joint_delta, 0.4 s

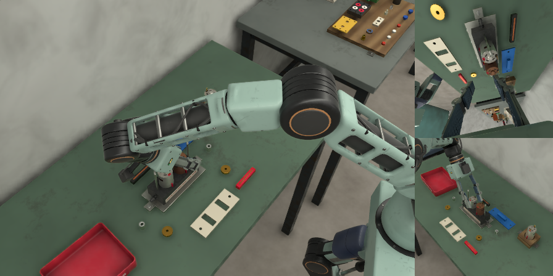R joints -11 49 3 70 -31 85 -47, 570 -23 997, -22 -55 -81, 93 -36 -1, 55. Torso joints 374. Base. Camera 333 531 1841, 19 -59 -79, -95 -31 1

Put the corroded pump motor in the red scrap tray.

R475601469374453571484500 B500500500
